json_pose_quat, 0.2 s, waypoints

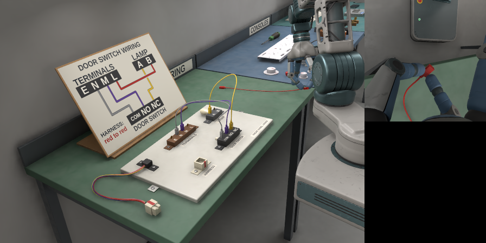R 384 -295 68, -30 26 -92, 66 75 -1, 9, tips 0 -14 157, 121 0 141, 0 14 157, -121 0 141. Base. Camera -187 862 601, 65 -60 -47, -70 -71 -8
{"arm": {"position": [0.384, -0.295, 0.068], "rotation": [0.189, -0.345, -0.917, -0.068], "gripper": 0.009, "thumb": [0.000, -0.014, 0.157], "index": [0.121, 0.000, 0.141], "middle": [0.000, 0.014, 0.157], "ring": [-0.121, 0.000, 0.141]}, "base": [0.000, 0.000, 0.000]}

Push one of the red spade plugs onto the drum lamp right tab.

{"arm": {"position": [0.373, -0.296, 0.073], "rotation": [0.187, -0.465, -0.860, -0.097], "gripper": 0.006, "thumb": [0.000, -0.013, 0.156], "index": [0.122, 0.000, 0.140], "middle": [0.000, 0.012, 0.156]}}
